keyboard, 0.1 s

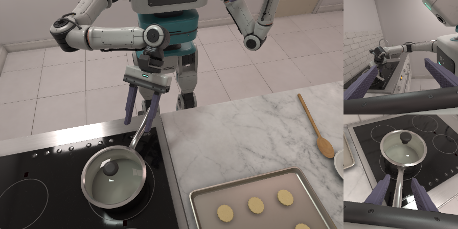R -96 552 360, -24 77 -60, -93 0 38, 58. L 170 335 764, -90 7 -44, -44 3 90, 128. Camera 699, 1 81 58, 100 -1 0

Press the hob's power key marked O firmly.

R> a5 q1 x40
